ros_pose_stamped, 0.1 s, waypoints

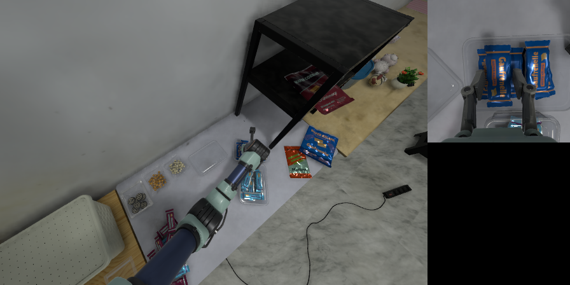R 552 189 73, 27 32 -91, 77 -64 0, 46. Base. Camera 236 49 798, 25 34 -91, 81 -59 0
pose: {position: {x: 0.5517, y: 0.1888, z: 0.0735}, orientation: {x: -0.885, y: -0.412, z: -0.194, w: 0.092}}
gripper: {position: 0.0465}
base: {forward: 0.0000, left: 0.0000, turn_left: 0.000}

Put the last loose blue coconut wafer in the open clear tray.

pose: {position: {x: 0.5515, y: 0.1884, z: 0.0564}, orientation: {x: -0.885, y: -0.412, z: -0.194, w: 0.092}}
gripper: {position: 0.0546}
base: {forward: 0.0001, left: 0.0003, turn_left: 0.000}
